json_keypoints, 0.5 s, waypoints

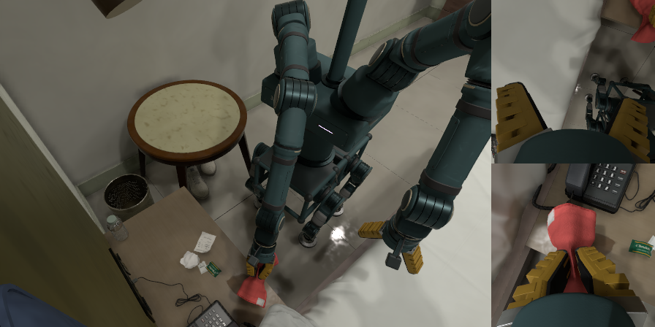R 595 192 528, 43 21 -88, 44 -90 0, 5. L 420 430 781, 0 0 -100, 0 -100 0, 87. Camera 877 382 1455, -47 -43 -77, -69 72 2
{"right": {"points": [542.8, 167.1, 632.8, 589.2, 203.7, 527.7, 600.2, 181.3, 527.7]}, "left": {"points": [419.6, 429.6, 901.3, 419.6, 376.1, 781.3, 419.6, 483.1, 781.3]}}

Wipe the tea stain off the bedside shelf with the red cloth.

{"right": {"points": [545.9, 161.5, 584.0, 592.2, 198.2, 478.9, 603.2, 175.7, 478.8]}, "left": {"points": [419.5, 429.7, 901.3, 419.5, 376.2, 781.3, 419.5, 483.2, 781.3]}}
